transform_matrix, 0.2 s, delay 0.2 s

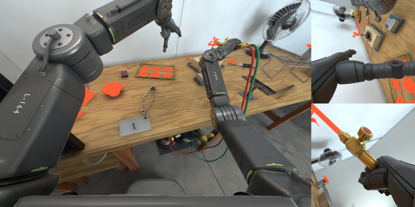R 713 -436 1011, 15 -92 -36, 49 -25 84, 0, tips 20 54 91, 17 37 54, 4 34 54, -9 31 49, -18 30 46. L 708 -44 1063, 53 29 -80, -49 87 -1, 81, tips 89 15 58, 23 -120 82, 4 -129 86, -15 -122 82, -33 -103 72. Base. Head 0 49. Camera 134 -1 1240, 66 0 -75, 0 -100 0
right matrix: 0.857 0.491 0.154 0.713 0.306 -0.246 -0.920 -0.436 -0.414 0.836 -0.362 1.011; gripper: 0.000; thumb: 0.020 0.054 0.091; index: 0.017 0.037 0.054; middle: 0.004 0.034 0.054; ring: -0.009 0.031 0.049; little: -0.018 0.030 0.046
left matrix: -0.693 -0.493 0.525 0.708 -0.398 0.870 0.292 -0.044 -0.601 -0.006 -0.799 1.063; gripper: 0.081; thumb: 0.089 0.015 0.058; index: 0.023 -0.120 0.082; middle: 0.004 -0.129 0.086; ring: -0.015 -0.122 0.082; little: -0.033 -0.103 0.072
base: 0.000 0.000 0.000
head: 0.001 0.849

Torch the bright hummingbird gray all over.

right matrix: 0.858 0.491 0.153 0.711 0.308 -0.252 -0.918 -0.436 -0.412 0.834 -0.367 1.010; thumb: 0.020 0.064 0.083; index: 0.017 0.038 0.052; middle: 0.004 0.035 0.054; ring: -0.009 0.035 0.047; little: -0.017 0.032 0.044
left matrix: -0.693 -0.493 0.526 0.708 -0.398 0.870 0.291 -0.044 -0.601 -0.008 -0.799 1.063; ring: -0.015 -0.123 0.081; little: -0.033 -0.102 0.072
